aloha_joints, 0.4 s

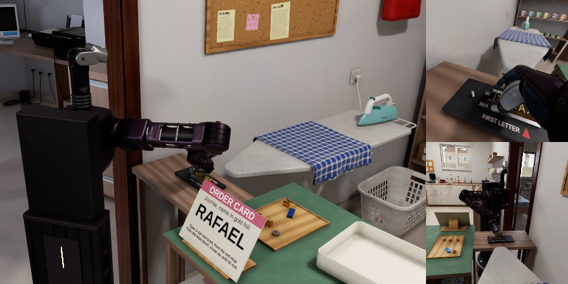R joints 38 104 -78 135 0 -33 143, 368 -335 903, 37 44 -82, 78 -63 1, 19, tips 13 18 105, 13 62 106, 5 37 61, -8 34 54, -18 33 49. Torso joints 648. Base. Camera -1348 -766 1805, 89 20 -40, 23 -97 3
[0.667, 1.818, -1.369, 2.360, -0.001, -0.575, 2.500, 0.24, 0.013, 0.018, 0.105, 0.013, 0.062, 0.106, 0.005, 0.037, 0.061, -0.008, 0.034, 0.054, -0.018, 0.033, 0.049, 0.648, 0.000, 0.000, 0.000]

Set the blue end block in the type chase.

[0.592, 1.989, -1.230, 2.356, 0.145, -0.732, 2.410, 0.24, 0.012, 0.017, 0.105, 0.013, 0.062, 0.106, 0.005, 0.036, 0.062, -0.008, 0.034, 0.055, -0.017, 0.033, 0.049, 0.649, 0.000, 0.000, 0.000]
